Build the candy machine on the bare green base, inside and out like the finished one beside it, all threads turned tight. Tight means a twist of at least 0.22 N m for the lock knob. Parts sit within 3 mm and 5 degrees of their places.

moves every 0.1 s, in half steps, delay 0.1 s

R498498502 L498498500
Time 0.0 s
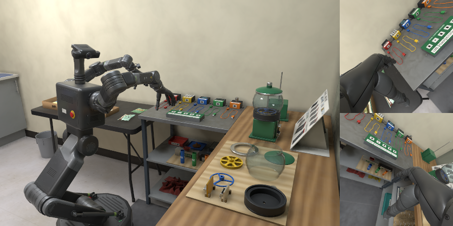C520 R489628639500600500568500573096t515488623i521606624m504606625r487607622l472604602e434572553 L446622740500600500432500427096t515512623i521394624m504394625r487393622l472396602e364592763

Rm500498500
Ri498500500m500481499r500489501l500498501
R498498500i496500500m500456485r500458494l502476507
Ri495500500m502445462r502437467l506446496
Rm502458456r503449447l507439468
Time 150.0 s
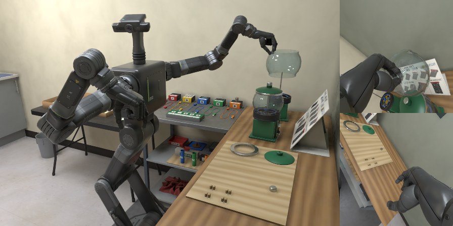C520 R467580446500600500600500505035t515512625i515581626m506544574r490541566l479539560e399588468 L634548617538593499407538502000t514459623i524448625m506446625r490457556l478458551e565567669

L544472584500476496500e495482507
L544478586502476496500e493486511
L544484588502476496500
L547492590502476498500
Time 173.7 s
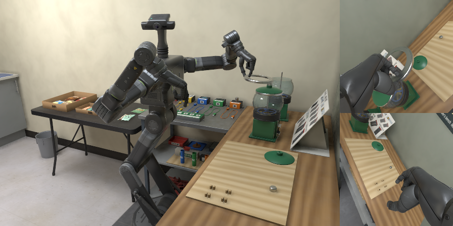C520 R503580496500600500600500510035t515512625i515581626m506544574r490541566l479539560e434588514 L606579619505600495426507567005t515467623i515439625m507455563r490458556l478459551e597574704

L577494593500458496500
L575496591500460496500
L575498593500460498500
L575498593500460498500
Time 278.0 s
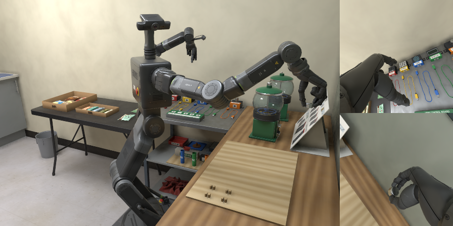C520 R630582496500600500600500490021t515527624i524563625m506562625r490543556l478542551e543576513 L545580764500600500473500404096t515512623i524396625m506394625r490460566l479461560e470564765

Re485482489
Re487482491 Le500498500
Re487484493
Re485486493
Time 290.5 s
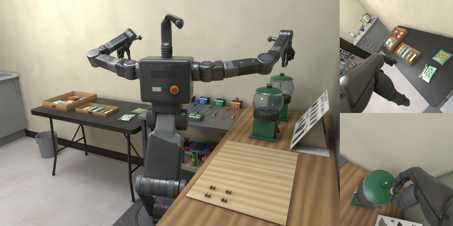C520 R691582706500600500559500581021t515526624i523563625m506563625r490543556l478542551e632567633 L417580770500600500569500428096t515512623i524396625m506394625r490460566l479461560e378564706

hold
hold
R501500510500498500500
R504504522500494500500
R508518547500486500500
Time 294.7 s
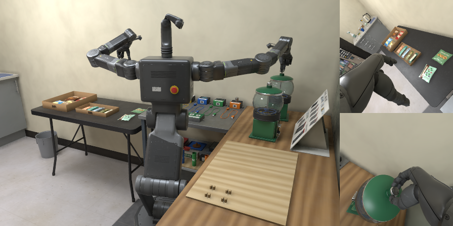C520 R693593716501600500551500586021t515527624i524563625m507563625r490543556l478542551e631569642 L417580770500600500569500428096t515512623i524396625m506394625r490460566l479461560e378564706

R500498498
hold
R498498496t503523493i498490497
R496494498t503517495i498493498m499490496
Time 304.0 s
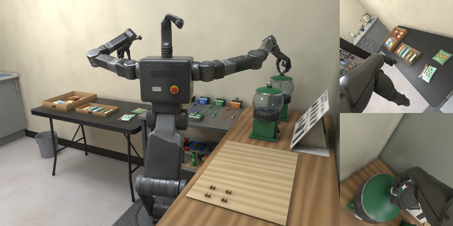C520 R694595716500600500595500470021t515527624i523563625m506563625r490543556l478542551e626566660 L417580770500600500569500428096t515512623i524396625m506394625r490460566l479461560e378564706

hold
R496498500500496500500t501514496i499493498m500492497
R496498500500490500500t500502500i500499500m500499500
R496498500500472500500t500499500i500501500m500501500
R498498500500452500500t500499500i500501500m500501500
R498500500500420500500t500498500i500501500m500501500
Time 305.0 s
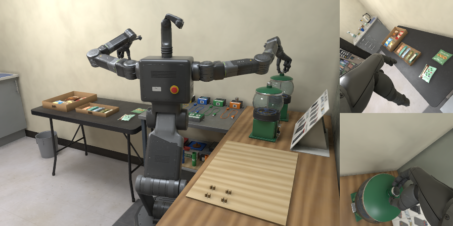C520 R694595716500600499592501539030t515522624i523567626m505568625r490543556l478542551e631570643 L417580770500600500569500428096t515512623i524396625m506394625r490460566l479461560e378564706

R500496498502400500500t500501500l500499504
R500496500502418500500l500500503
R498498500502454498500r500500502l500500502
Rr500500502
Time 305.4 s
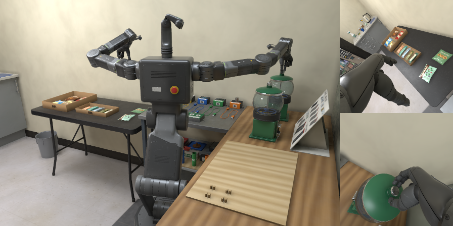C520 R694595716499600500548500588035t515522624i523571626m506572626r490541562l478540557e631569643 L417580770500600500569500428096t515512623i524396625m506394625r490460566l479461560e378564706

Rr500500502
R498496498500500500500r500500502l501500501
hold
hold
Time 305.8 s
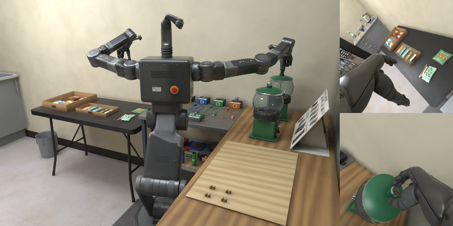C520 R694595716500600500541500591034t515522624i523571626m506572625r490541564l478540558e631569644 L417580770500600500569500428096t515512623i524396625m506394625r490460566l479461560e378564706

Rr500499501l500499501
hold
Rt500505500i501494500m500495500
R498498498500502500500
Rt500505500i500494500m500495500
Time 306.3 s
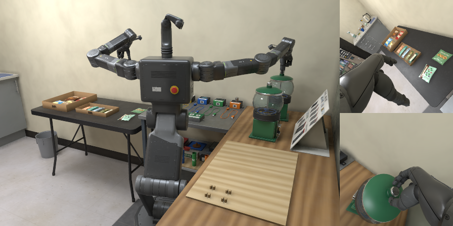C520 R694595716500600500541500591030t515524624i524568626m506569626r490540566l478539560e631569644 L417580770500600500569500428096t515512623i524396625m506394625r490460566l479461560e378564706

R498498498500504500500t500499500i500494500m500494500
R498496500500510500500i500494500
R498498500500522500500t500501500i500498500m500499500
R498498498500540500500t501511498i499496498m500497498r500500499l500500499
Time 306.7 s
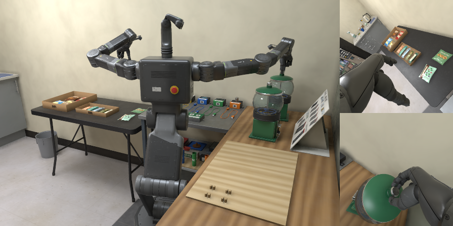C520 R694595716500600500546500589025t515523625i524563626m506564626r490540566l478539560e631569643 L417580770500600500569500428096t515512623i524396625m506394625r490460566l479461560e378564706

R496498496500564500500t502521495i498494497m500494497r500500497l501500497
R496496496500582500500t503526492i498490496m499490495
R498496498500592500500t504523493r500500497l501501497
R498496500500596500500t504522493i498487496m499488495r500500497l501501497e495484533
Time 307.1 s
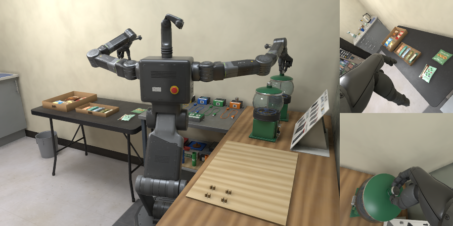C520 R694595716500600500580500560021t514528624i524563625m506565625r490540563l479539557e632571640 L417580770500600500569500428096t515512623i524396625m506394625r490460566l479461560e378564706

R498494500500598500500m500489496
R498494500500598500500r500500497l500500498
R498496500500600500500l500500498
R496494500500584498500t504523493r500501497l500500498
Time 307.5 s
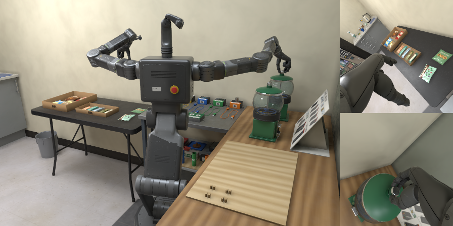C520 R694595716500600500600500499020t514527624i524563625m506564625r490540560l479540554e630568648 L417580770500600500569500428096t515512623i524396625m506394625r490460566l479461560e378564706

R496494498500546498500
R496496498500516500500
Rr499501499l500501499
hold
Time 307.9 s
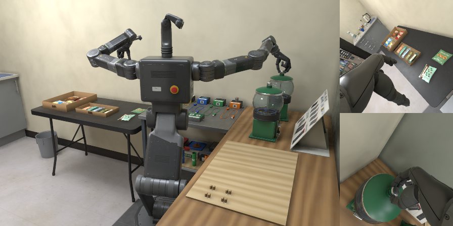C520 R694595716500600500595499470020t514528624i524563625m506564625r490541558l479540552e627566659 L417580770500600500569500428096t515512623i524396625m506394625r490460566l479461560e378564706

hold
Rr500501499l500501499
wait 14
Rt505523493i497487496r500501499
hold
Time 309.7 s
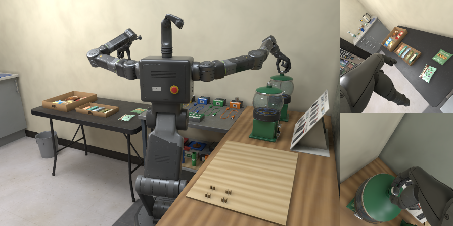C520 R694595716500600500595500470020t514528624i524563625m506564625r490542556l478541551e627566659 L417580770500600500569500428096t515512623i524396625m506394625r490460566l479461560e378564706

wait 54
Rt503522493i498486495m500490496
Rt503518494i498488496m500492497
R498494500t501507499i499496499m500497499
Rt500499500i500501500m500501500
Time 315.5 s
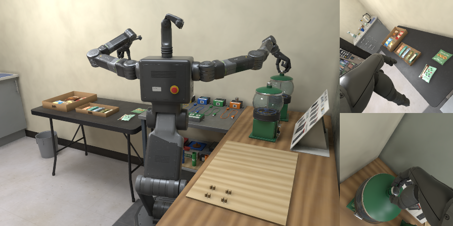C520 R694595716500600500595500470021t515528624i524563626m506564625r490543556l478542551e627566659 L417580770500600500569500428096t515512623i524396625m506394625r490460566l479461560e378564706

Rt500499500i500502500m500501500
Rt501499500i500502500m500502500
Rt501498500i500502500m500502500
Rt500495500i500506500m500504500r500499501l500500501
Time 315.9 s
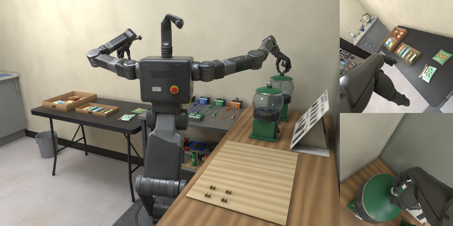C520 R694595716500600500595500470026t515525625i524566626m506567626r490543556l478542551e626566660 L417580770500600500569500428096t515512623i524396625m506394625r490460566l479461560e378564706

Rt500491499i500511499m500511499r500498504l500499504
Rt500487499i500514499m500515499r500497505l501497504
Rt500484500i500516500m500517500r500499506l501498505
Rt500483500i500517500m501516500l500500503
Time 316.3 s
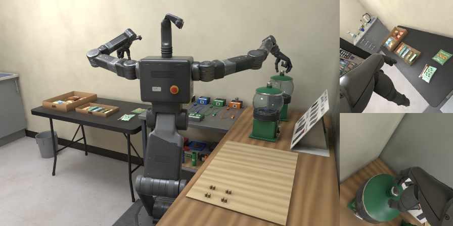C520 R694595716500600500595500470049t515515624i524578625m506580625r490540560l478539554e626566660 L417580770500600500569500428096t515512623i524396625m506394625r490460566l479461560e378564706

Rt500482500i499517500m501516500r500500502l500500503
Rt500483499i499517500m500517500r500500502
Rt500487499m500514500r500500502
Ri500506499r500500502l501500502
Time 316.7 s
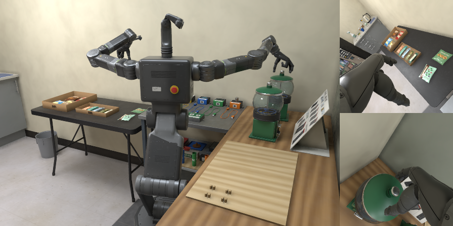C520 R694595716500600500595500470093t515492624i523601625m506601626r490540564l478539558e626566660 L417580770500600500569500428096t515512623i524396625m506394625r490460566l479461560e378564706

Ri500503499r500500502
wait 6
R498496498
R498492498
R498484498
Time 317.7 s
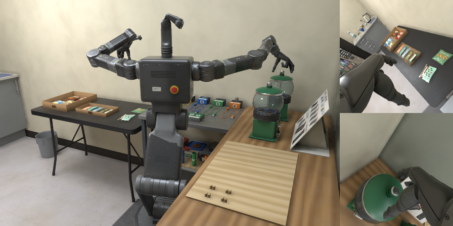C520 R694595716500600500595500470096t515488623i523605624m506606625r490540566l479539560e626566660 L417580770500600500569500428096t515512623i524396625m506394625r490460566l479461560e378564706

R496474498
R494466503500498498500
R486470517493496493500
R477480536487490487500
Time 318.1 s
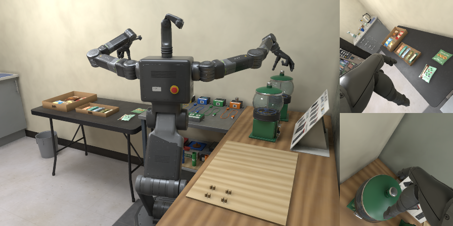C520 R694591716500600500595500470096t515488623i523605624m506606625r490540566l479539560e626564661 L417580770500600500569500428096t515512623i524396625m506394625r490460566l479461560e378564706

R463496560482486480500
R456512572480482476500
R453526577479482474500
R457534574479482474500e476514544
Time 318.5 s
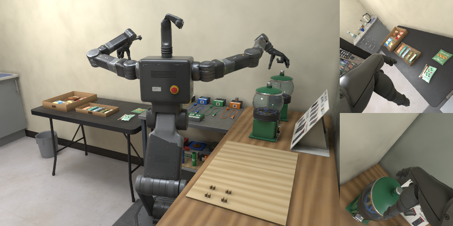C520 R688590726512599490597486479096t515488623i523605624m506606625r490540566l479539560e623564668 L417580770500600500569500428096t515512623i524396625m506394625r490460566l479461560e378564706

R462544568482484476500
R467552559486486479500
R478568546493492487500
R489576533497496492500
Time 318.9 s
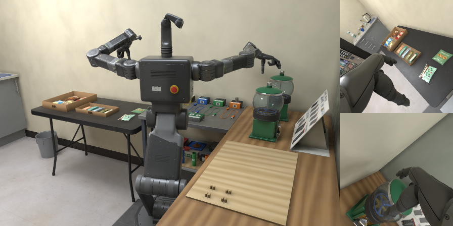C520 R682599740530593479595468493096t515488623i523605624m506606625r490540566l479539560e618568676 L416580770500600500569500428096t515512623i524396625m506394625r490460566l479461560e378564706

R498584520
R499584512
R500574504
R500556498
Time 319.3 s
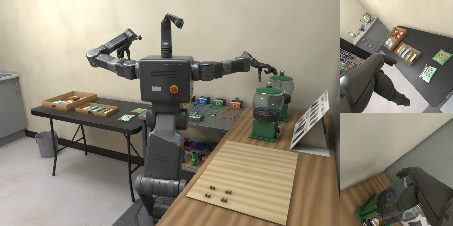C520 R681615746534592478593465495096t515488623i523605624m506606625r490540566l479539560e614576682 L416580770500600500569500428096t515512623i524396625m506394625r490460566l479461560e378564706

R499538492
R499526488
R499514486
R501508488
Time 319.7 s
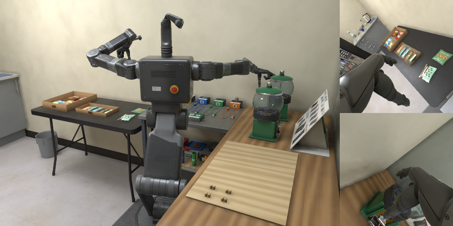C520 R681624745533592478593465495096t515488623i523605624m506606625r490540566l479539560e614581681 L416580770500600500569500428096t515512623i524396625m506394625r490460566l479461560e378564706

hold
R500500496
hold
hold
hold
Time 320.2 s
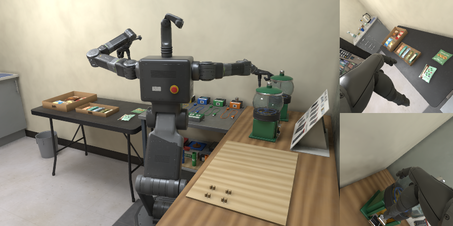C520 R681626744533592479593465495096t515488623i523605624m506606625r490540566l479539560e615581680 L416580770500600500569500428096t515512623i524396625m506394625r490460566l479461560e378564706

hold
hold
R502498496
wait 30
R500496496
hold
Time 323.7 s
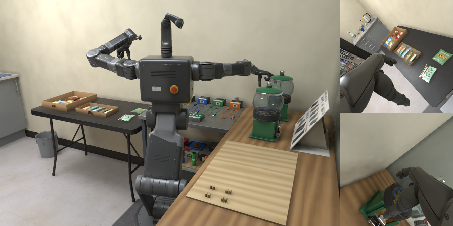C520 R681626744533592479593465495096t515488623i523605624m506606625r490540566l479539560e616581680 L416580770500600500569500428096t515512623i524396625m506394625r490460566l479461560e378564706

R497496494
hold
R498498496
hold
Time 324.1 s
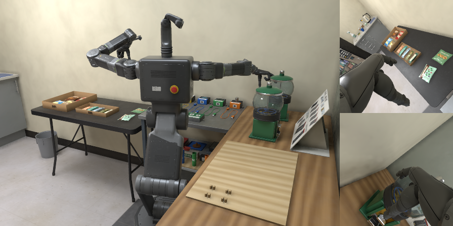C520 R681625743533592478593465495096t515488623i523605624m506606625r490540566l479539560e616581679 L416580770500600500569500428096t515512623i524396625m506394625r490460566l479461560e378564706

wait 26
R500498496
R497498494
hold
hold
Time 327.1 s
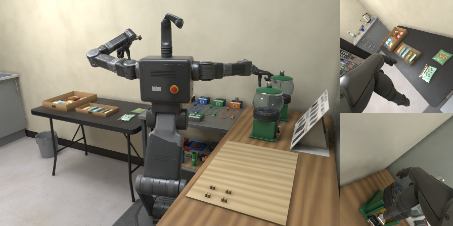C520 R681626743533592479593465495096t515488623i523605624m506606625r490540566l479539560e617581679 L416580770500600500569500428096t515512623i524396625m506394625r490460566l479461560e378564706

hold
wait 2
R500498496e500490502
Re500490502
R500496496
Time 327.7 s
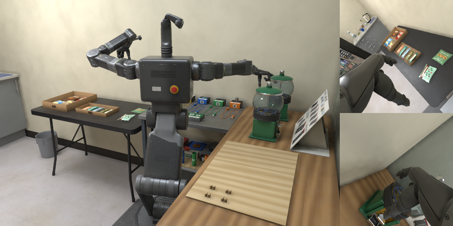C520 R680626743534592478593465495096t515488623i523605624m507606625r490540566l479539560e617581678 L416580770500600500569500428096t515512623i524396625m506394625r490460566l479461560e378564706

Rm499500500
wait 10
Rm499500500
hold
hold
hold
hold
hold
Rm498501500
hold
hold
hold
hold
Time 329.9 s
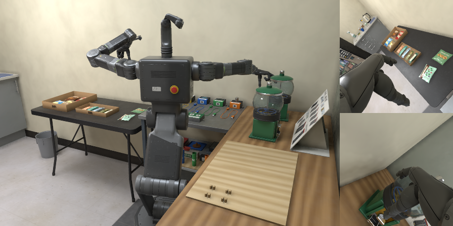C520 R681626743533592479594465495096t515488623i523605624m506606625r490540566l479539560e617580678 L416580770500600500569500428096t515512623i524396625m506394625r490460566l479461560e378564706

hold
Rm499500499
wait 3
Rm500500501
hold
R497498494
hold
R497498494
hold
hold
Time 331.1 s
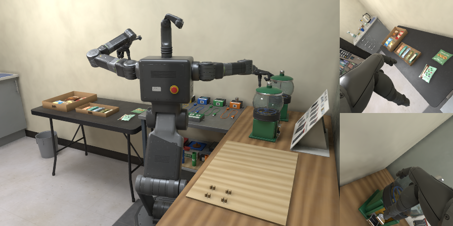C520 R680626742534592478593465495096t515488623i523605624m507607625r490540566l479539560e617580678 L416580770500600500569500428096t515512623i524396625m506394625r490460566l479461560e378564706

hold
Rm499499500
hold
Rm498498500
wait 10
Rm499498501
hold
hold
hold
hold
Rm499498500
hold
hold
hold
hold
R498498496
R496498496
R496498496
R496498496
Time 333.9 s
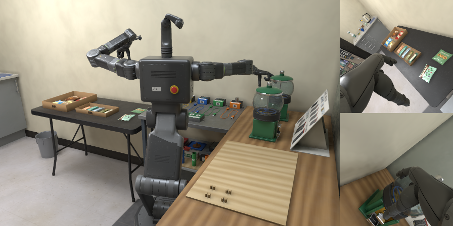C520 R680626742534592479593465496096t515488623i523605624m506606625r490540566l479539560e618580677 L416580770500600500569500428096t515512623i524396625m506394625r490460566l479461560e378564706

hold
hold
hold
R498498496
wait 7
Rm498498500
hold
hold
hold
hold
hold
hold
Rm499498501
hold
hold
hold
hold
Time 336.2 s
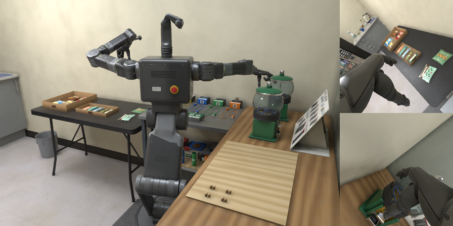C520 R679626742534592479593465496096t515488623i523605624m506606625r490540566l479539560e618580677 L416580770500600500569500428096t515512623i524396625m506394625r490460566l479461560e378564706

Rm499498500
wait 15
R498496502t500502500i500495501m499499500
R499492508t500507501i500488501m500499500
R499484516t500511501i500485501m501500500
R502474518t500514501i500487500m501501500
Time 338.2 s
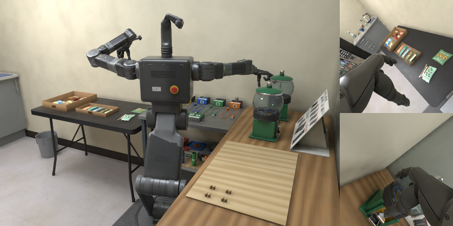C520 R679625743533592478594465495093t515493624i523596625m506606625r490540566l479539560e617580678 L416580770500600500569500428096t515512623i524396625m506394625r490460566l479461560e378564706

R503458514t500513500i500488500
R505440506500498500500t500512500i500488500
R505420493500490500500t500513500i500489500
R504410484500480500500t500508500i500495500
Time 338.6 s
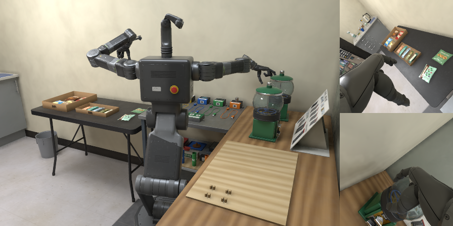C520 R680616746533592479594465496069t515509624i523581625m507606625r490540566l479539560e615577682 L416580770500600500569500428096t515512623i524396625m506394625r490460566l479461560e378564706

R505410471500470502500t500505500i500497500
R505418467502464504500t500503500
R509436463503460508500
R511452465503460510500
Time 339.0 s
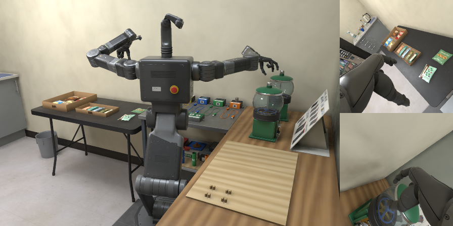C520 R681600741536592486593466515060t515516624i523576625m507606625r490540566l479539560e623570668 L416580770500600500569500428096t515512623i524396625m506394625r490460566l479461560e378564706

R515464464503460512500t501502500i500497500m500497501
R515472464501460512500t500499500i501500500m500498500
R517476464501460514500t500501500m500493500
R517478464501460514500i500501500m500489499
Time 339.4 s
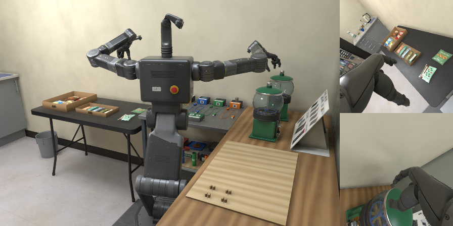C520 R684594735531595497588473540057t515517624i524575625m507604626r490540566l479539560e629569652 L417580770500600500569500428096t515512623i524396625m506394625r490460566l479461560e378564706

R517480464499460514500m500489500
R517482464499460514500m500488500
R519484466497460516500m500488500
R519486466497460516500m500488500e502490474
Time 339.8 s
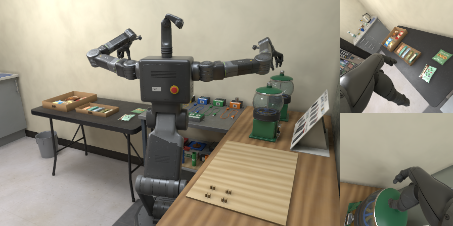C520 R687590729521598503576482563049t515518624i524576625m507590625r490540566l479539560e631570642 L417580770500600500569500428096t515512623i524396625m506394625r490460566l479461560e378564706

R517488468495460514500m500488500
R519488466495460513500t501508499i500496500m500498500r500500499l500500499
R517490468493460513500t500499500i500501500m500499500r500500501l499500500
R517492468491460513500t500501500i500499500m500498500r500500501l500500501
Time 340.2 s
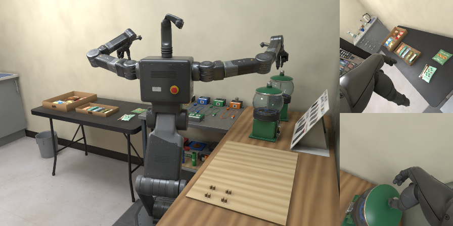C520 R691588722510599505558490581040t515521624i524574625m507579625r490540565l479539559e632568639 L417580770500600500569500428096t515512623i524396625m506394625r490460566l479461560e378564706

R517498468491460513500t500496500i500502500r500500501l500500501
R515506470491462511500t500498500l501500500
R508516479495474507500
R503524490496486502500
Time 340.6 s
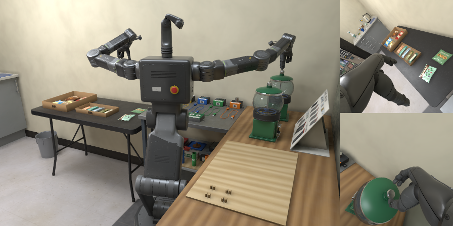C520 R694589716500600501535499593042t515518624i524575625m507576625r490540566l479539560e630565646 L417580770500600500569500428096t515512623i524396625m506394625r490460566l479461560e378564706

R500526496
R500520496
R498514498
R498508498
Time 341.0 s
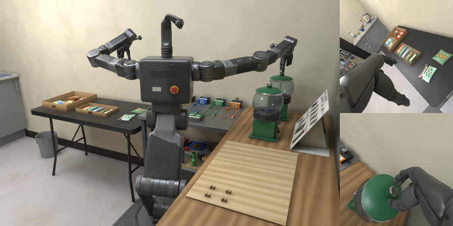C520 R694594716500600499532501595042t515518624i524576625m507576625r490540566l479539560e630566647 L417580770500600500569500428096t515512623i524396625m506394625r490460566l479461560e378564706

hold
hold
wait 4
R496496500
hold
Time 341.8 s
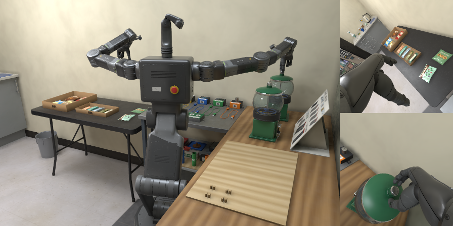C520 R694595716500600499532501595042t515518624i524576625m507576625r490540566l479539560e630567647 L417580770500600500569500428096t515512623i524396625m506394625r490460566l479461560e378564706

hold
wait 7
R498498498500502500500t500503500i500496500m500496500
Rt500505500i500495500m500495500
R498498498500504500500i500495500m500495500
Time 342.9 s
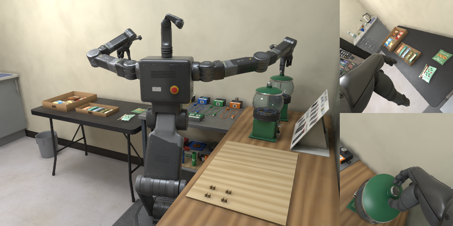C520 R694595716500600499533501594039t515519624i524574625m507574625r490540566l479539560e630567646 L417580770500600500569500428096t515512623i524396625m506394625r490460566l479461560e378564706

R496496498500508500500t500504500i500495500m500495500
R496496498500518500500t500504500i500495500m500495500
R498496498500530500500i500495500m500495500
R498498498500554498500t500504500i500495500m500495500
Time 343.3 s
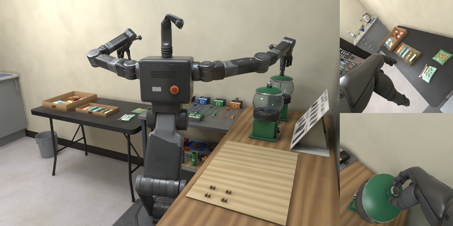C520 R694595716500600499541501591028t515525624i524567625m507568625r490540566l479539560e631568644 L417580770500600500569500428096t515512623i524396625m506394625r490460566l479461560e378564706

R498498500500576498500t500504500i500495500m500495500
R498498498500594500500t500501500i500499500m500499500
R498496498502604500500t501508498i499496498m500496498r500500498l500500499
R498496500502614500500t502515496i499493498m499493497r500500497l500500497e492484539
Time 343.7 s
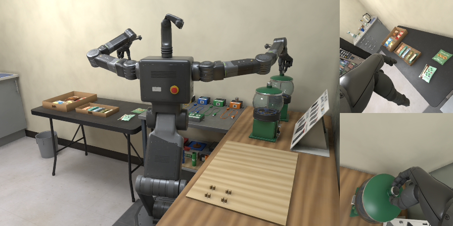C520 R694595716500600499581501559024t514526625i524565626m507566626r490540566l479539560e632569640 L417580770500600500569500428096t515512623i524396625m506394625r490460566l479461560e378564706

R498496500500618498500t503518495i498490497m499491496
R498494500500612498500r500500497l501500497
R498496500500602498500t503520494i498490497m500491496r500500497l501501497
R498494500500586500500t503521493i498489496
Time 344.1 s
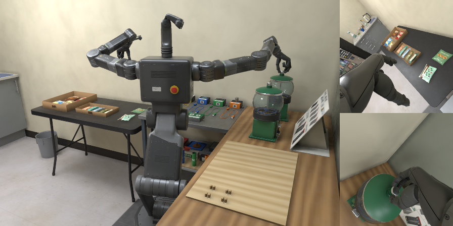C520 R694595716500600500599500487021t514527624i524564625m506564625r490540563l479539556e629566651 L417580770500600500569500428096t515512623i524396625m506394625r490460566l479461560e378564706

R498494498500554500500r500500497l500500498
Rl500500498
Rr500500497l500500498
hold
